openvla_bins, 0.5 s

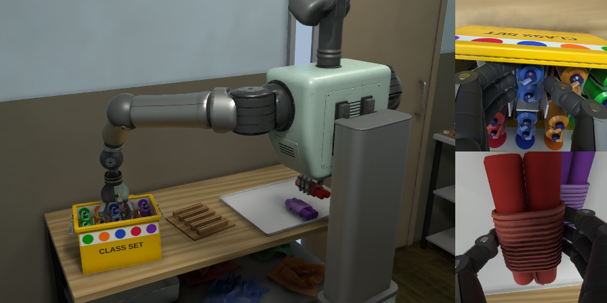R 359 156 2067, -12 94 31, -80 10 -59, 67, tips 0 -43 144, 23 41 146, 0 41 147, -23 41 147. L -378 241 1667, 1 94 35, -95 12 -30, 32, tips 0 24 145, 23 -22 146, 0 -26 147, -23 -25 146. Base. Camera 963, -1 -94 -35

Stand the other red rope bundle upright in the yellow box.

61 106 85 127 65 167 105 128 128 128 128 128 128 128 128 128 128 128 128 132 74 111 128 128 128 66 128 130 128 128 127 128 128 129 128 128 129 128 128 128 128
